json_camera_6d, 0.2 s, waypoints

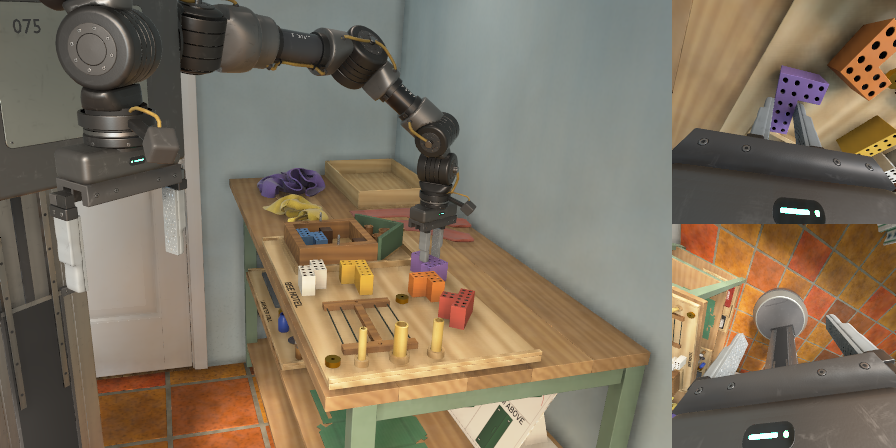R -211 36 627, -3 94 33, -56 26 -79, 110. L 217 71 1418, -3 94 33, -78 19 -60, 28. Base. Camera 593, 3 -94 -33
{"right": {"position": [-0.211, 0.036, 0.627], "rotation": [0.830, 0.209, -0.517, -0.556, 0.256, -0.791], "gripper": 0.110}, "left": {"position": [0.217, 0.071, 1.418], "rotation": [0.629, 0.275, -0.727, -0.777, 0.189, -0.601], "gripper": 0.028}, "base": [0.000, 0.000, 0.000]}

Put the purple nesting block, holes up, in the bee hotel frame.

{"right": {"position": [-0.212, 0.036, 0.627], "rotation": [0.830, 0.209, -0.516, -0.556, 0.256, -0.791], "gripper": 0.110}, "left": {"position": [0.218, 0.043, 1.408], "rotation": [0.630, 0.277, -0.726, -0.776, 0.190, -0.601], "gripper": 0.000}, "base": [0.000, 0.000, 0.000]}
